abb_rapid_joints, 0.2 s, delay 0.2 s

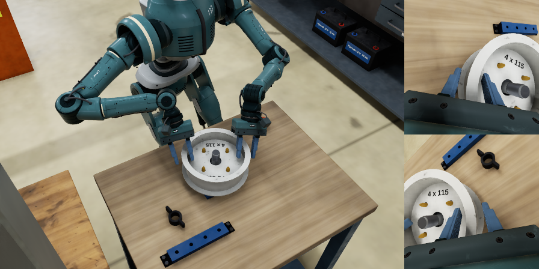R joints 36 75 -43 137 -134 83 92, 412 -316 122, 53 -13 -84, -52 -83 -20, 42. L joints 64 1 -67 79 -131 72 40, 528 -140 108, 35 -43 -83, -52 -83 21, 42. Torso joints 370. Base. Camera 1050 -805 1137, -50 44 -75, 66 75 0
T_ROB_R: MoveAbsJ [35.6,74.7,-42.9,136.6,-134.3,83.2,92.0], vmax, fine, tool0;
T_ROB_R: g_MoveTo 41.5;
T_ROB_L: MoveAbsJ [63.9,1.0,-67.1,79.0,-131.0,72.2,40.1], vmax, fine, tool0;
T_ROB_L: g_MoveTo 41.5;
Set_torso [369.6];
Set_base [0.0,0.0,0.0];

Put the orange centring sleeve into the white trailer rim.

T_ROB_R: MoveAbsJ [43.4,69.0,-40.7,136.2,-128.1,89.0,82.1], vmax, fine, tool0;
T_ROB_L: MoveAbsJ [64.7,2.8,-66.2,82.7,-130.1,74.7,41.4], vmax, fine, tool0;
